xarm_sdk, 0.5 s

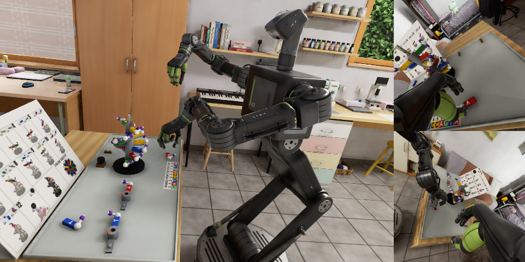R 359 -334 307, 0 0 -100, 71 70 0, 32, tips 15 23 124, 24 70 126, 6 70 125, -10 40 66, -21 39 60. L 428 -138 66, 0 0 -100, -100 3 0, 32, tips 16 -23 124, 23 -70 126, 7 -70 125, -10 -40 66, -21 -39 60. Base. Camera 667 835 547, -32 -87 -37, -95 30 11
right.set_servo_cartesian([358.7, -334.4, 307.5, -179.8, 0.0, 134.8])
right.set_gripper_position(279)
right.move_thumb(14.6, 23.5, 124.1)
right.move_index(23.9, 69.9, 125.6)
right.move_middle(6.1, 70.2, 125.0)
right.move_ring(-9.5, 40.2, 65.8)
right.move_little(-21.4, 39.1, 59.6)
left.set_servo_cartesian([427.8, -138.1, 66.0, -179.8, -0.2, -91.6])
left.set_gripper_position(284)
left.move_thumb(15.5, -23.0, 124.2)
left.move_index(23.3, -70.4, 125.7)
left.move_middle(6.5, -69.8, 125.2)
left.move_ring(-9.7, -40.4, 65.8)
left.move_little(-21.1, -38.8, 59.7)
base.move(0.0, 0.0, 0.0)

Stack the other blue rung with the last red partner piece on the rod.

right.set_servo_cartesian([358.8, -334.3, 307.4, -179.7, 0.0, 134.8])
right.set_gripper_position(283)
right.move_thumb(14.6, 23.4, 124.1)
right.move_index(23.9, 70.7, 125.7)
right.move_ring(-9.6, 40.3, 65.4)
right.move_little(-21.1, 39.3, 59.2)
left.set_servo_cartesian([427.5, -138.6, 25.8, -180.3, -0.1, -91.6])
left.set_gripper_position(231)
left.move_thumb(15.4, -25.6, 124.1)
left.move_index(24.3, -67.6, 125.5)
left.move_middle(6.5, -68.0, 126.0)
left.move_ring(-9.7, -40.4, 66.4)
left.move_little(-21.1, -39.8, 59.7)
base.move(0.1, 0.1, 0.0)
